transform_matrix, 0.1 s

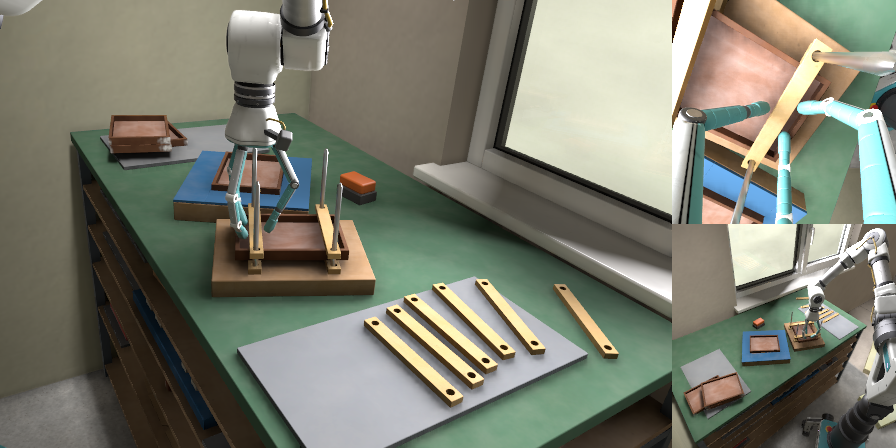R 365 -392 869, 0 0 -100, -51 86 0, 38, tips 0 -26 200, 22 12 199, -21 13 199. Base. Camera -366 -798 1290, 85 30 -44, 37 -92 8
matrix: -0.861 -0.509 0.002 0.365 -0.508 0.861 0.005 -0.392 -0.004 0.003 -1.000 0.869; gripper: 0.038; thumb: 0.000 -0.026 0.200; index: 0.022 0.012 0.199; middle: -0.021 0.013 0.199
base: 0.000 0.000 0.000

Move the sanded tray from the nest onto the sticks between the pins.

matrix: -0.861 -0.509 0.002 0.366 -0.508 0.861 0.005 -0.391 -0.004 0.003 -1.000 0.888; gripper: 0.056; thumb: 0.000 -0.037 0.200; index: 0.032 0.018 0.199; middle: -0.031 0.018 0.199
